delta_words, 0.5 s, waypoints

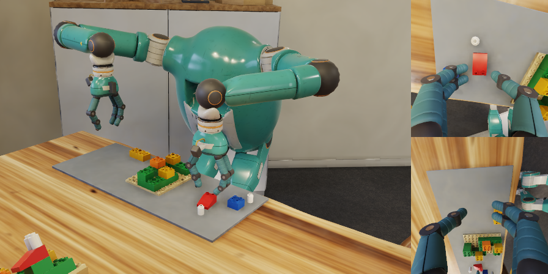R -291 428 1229, 0 100 0, 61 0 79, 45, tips 0 -31 145, 12 30 147, -12 30 146. L 20 491 957, 0 100 0, -87 0 50, 41, tips 0 30 145, 12 -28 146, -12 -28 147. Base. Camera 552, 1 36 93, 100 -3 0

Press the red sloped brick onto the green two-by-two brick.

R right 0 tipright 1 close 1t500500500i500500500m500500500 L left 2 down 20 tipaway 0t500499500i500500500m500500500 B499500500
